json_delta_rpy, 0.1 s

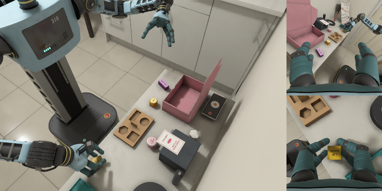R 539 -238 42, 33 48 -81, 82 -57 0, 16, tips 19 -18 129, 19 14 128, -19 25 131, -19 -25 131. L 446 310 205, 38 -86 -34, -81 -49 32, 112, tips 19 66 131, 19 -66 131, -19 -66 131, -19 66 131. Base. Camera 824 -335 755, -36 49 -80, 82 57 -2

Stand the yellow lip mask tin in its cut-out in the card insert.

{"right": {"position": {"x": 5.8, "y": 2.0, "z": 10.0}, "rotation": {"roll": -0.3, "pitch": -0.3, "yaw": 1.0}, "grip": 0.28, "middle": {"middle_x": 0.0, "middle_y": -1.0, "middle_z": 0.0}}}
